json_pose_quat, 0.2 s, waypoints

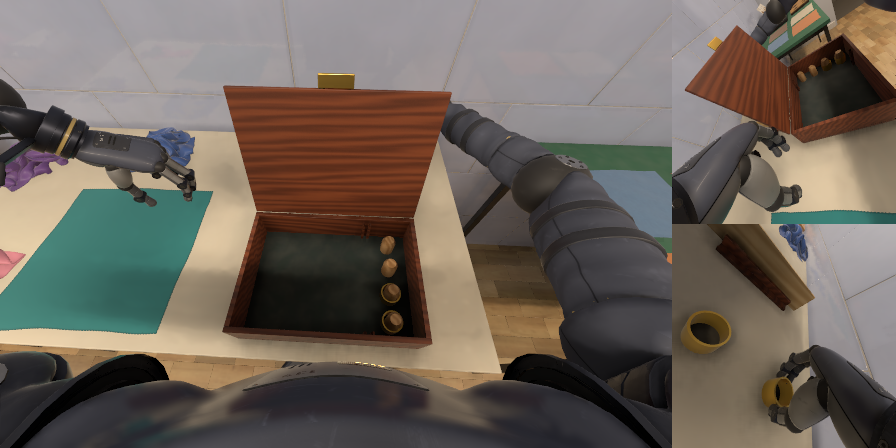R 732 -158 25, 24 -9 -97, 35 94 0, 35, tips 15 21 124, 24 71 125, 6 72 125, -10 40 61, -21 40 55. L 409 318 203, 0 0 -100, -30 95 0, 49, tips 15 -14 125, 23 -79 125, 6 -78 125, -10 -40 66, -21 -39 60. Base. Head 0 57. Camera 120 0 555, 54 0 -84, 0 -100 0
{"right": {"position": [0.732, -0.158, 0.025], "rotation": [0.127, 0.176, 0.976, -0.023], "gripper": 0.035, "thumb": [0.015, 0.021, 0.124], "index": [0.024, 0.071, 0.125], "middle": [0.006, 0.072, 0.125], "ring": [-0.010, 0.040, 0.061], "little": [-0.021, 0.040, 0.055]}, "left": {"position": [0.409, 0.318, 0.203], "rotation": [0.002, 0.153, -0.988, -0.001], "gripper": 0.049, "thumb": [0.015, -0.014, 0.125], "index": [0.023, -0.079, 0.125], "middle": [0.006, -0.078, 0.125], "ring": [-0.010, -0.040, 0.066], "little": [-0.021, -0.039, 0.060]}, "base": [0.000, 0.000, 0.000], "head": [-0.001, 0.999]}

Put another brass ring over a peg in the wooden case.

{"right": {"position": [0.732, -0.158, 0.027], "gripper": 0.021, "thumb": [0.016, 0.038, 0.121], "index": [0.023, 0.062, 0.123], "middle": [0.006, 0.063, 0.122], "ring": [-0.010, 0.040, 0.058], "little": [-0.021, 0.040, 0.053]}, "left": {"thumb": [0.015, -0.015, 0.125], "index": [0.024, -0.078, 0.125]}, "head": [0.009, 1.002]}
